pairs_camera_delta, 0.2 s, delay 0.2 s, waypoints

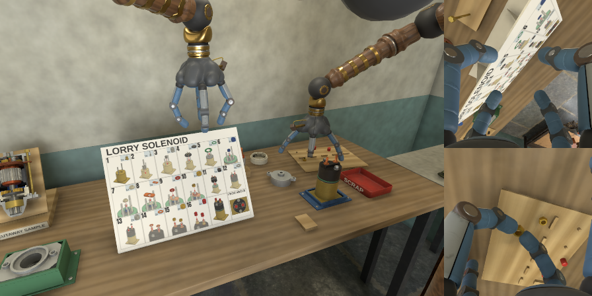R 376 27 1079, 3 90 43, 34 -42 84, 10, tips 0 -14 163, 122 0 174, 0 16 163, -121 0 175. L -57 -81 752, 3 90 43, 99 -9 13, 83, tips 0 51 179, 52 0 179, 0 -51 178, -52 0 179. Base. Camera 569, -3 -90 -43

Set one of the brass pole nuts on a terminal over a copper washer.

R: position x=+0 y=-46 z=-53 rotation rx=-0.7 ry=-15.0 rz=-7.2 grip=-10 thumb thumb_x=+0 thumb_y=+4 thumb_z=-3 index index_x=+1 index_y=+0 index_z=-1 middle middle_x=-1 middle_y=-7 middle_z=-4 ring ring_x=+0 ring_y=+0 ring_z=-1 | L: position x=+1 y=+0 z=+0 rotation rx=+0.1 ry=-0.1 rz=+0.1 grip=+1 index index_x=-1 index_y=+0 index_z=+0 middle middle_x=+0 middle_y=+0 middle_z=+0 ring ring_x=+0 ring_y=+0 ring_z=+0 | base forward=+0 left=+0 turn_left=+0.0
